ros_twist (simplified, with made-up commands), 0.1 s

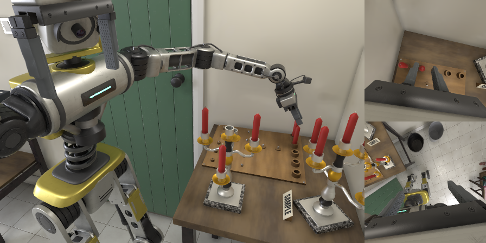R 286 -187 533, 0 0 -100, 0 -100 0, 110. L 563 563 135, 52 6 -85, 12 -99 0, 34. Base. Camera 571 -433 648, -41 77 -50, 89 45 -3

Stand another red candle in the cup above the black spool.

right_twist: {linear: {x: 0.000, y: 0.000, z: 0.000}, angular: {x: 0.00, y: 0.00, z: 0.00}}
right_gripper: {position: 0.110}
left_twist: {linear: {x: 0.011, y: 0.017, z: -0.009}, angular: {x: 0.00, y: 0.00, z: 0.08}}
left_gripper: {position: 0.034}
cmd_vel: {linear: {x: 0.000, y: 0.000}, angular: {z: 0.00}}
